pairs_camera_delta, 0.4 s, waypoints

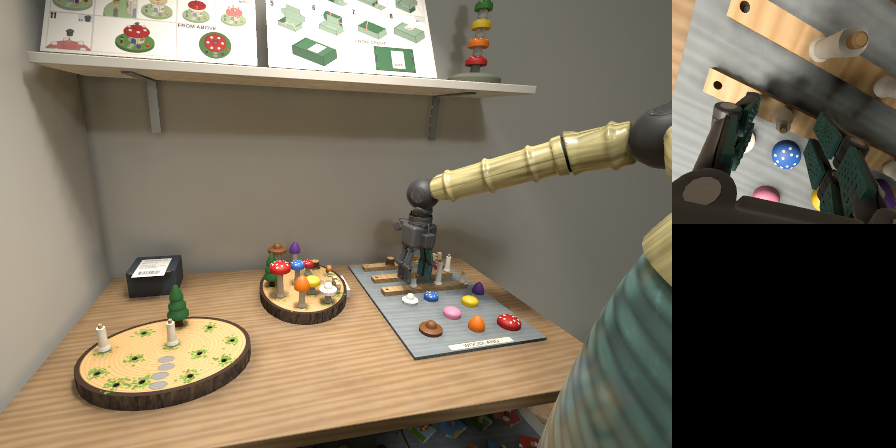R 223 140 997, -4 96 29, 91 -9 42, 57. Base. Camera 480, 4 -96 -29

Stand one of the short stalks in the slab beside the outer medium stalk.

position x=+0 y=+8 z=+2 rotation rx=+0.1 ry=+0.0 rz=+0.0 | base forward=+0 left=+0 turn_left=+0.0
